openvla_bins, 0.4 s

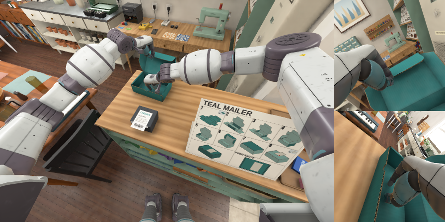R -95 -149 850, 4 37 93, -84 -50 24, 11, tips 20 36 153, 23 81 155, 8 55 93. L -94 -352 774, 24 27 93, -43 89 -15, 0, tips 20 -49 153, 25 -63 155, 9 -55 81. Base. Head 0 56. Camera 646, 0 -56 -83

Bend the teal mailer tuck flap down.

128 128 128 128 128 128 42 128 128 128 128 128 128 128 128 128 126 122 113 121 126 130 0 127 140 132 125 114 133 128 129 135 128 128 128 128 128
